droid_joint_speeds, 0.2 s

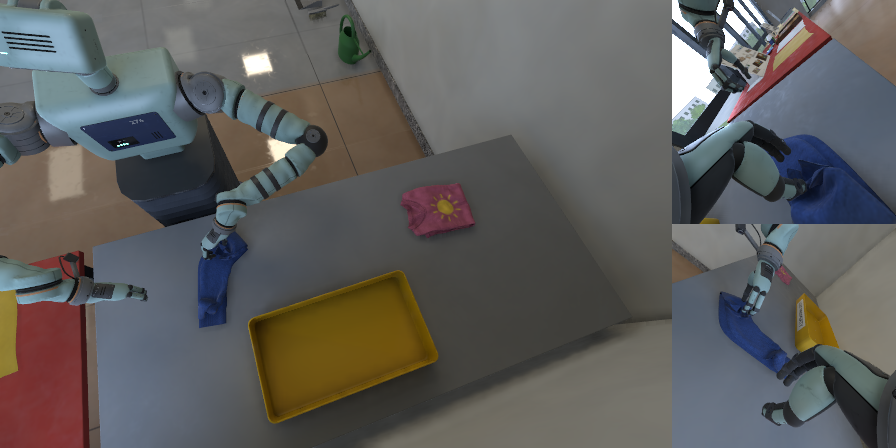R joints 98 64 -94 103 123 -41 -11, 514 -106 133, 0 1 -100, 34 94 1, 34, tips 12 16 104, 18 62 105, 4 63 105. L joints 59 66 -62 126 78 -54 28, 416 112 59, 2 -3 -100, -47 88 -4, 35, tips 12 -16 105, 18 -63 106, 3 -63 105. Torso joints 215. Base. Camera 811 331 998, -36 16 -92, 31 95 4

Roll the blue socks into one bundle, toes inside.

[0.00, 0.00, 0.00, 0.00, 0.00, 0.00, 0.00, 0.58, 0.000, 0.000, 0.000, 0.000, 0.000, 0.000, 0.000, 0.000, 0.000, -0.27, 0.25, 0.21, 0.17, -0.14, 0.50, -0.25, 0.49, 0.000, 0.004, 0.000, 0.000, -0.008, 0.001, 0.000, -0.006, 0.001, 0.000, 0.000, 0.000, 0.00]
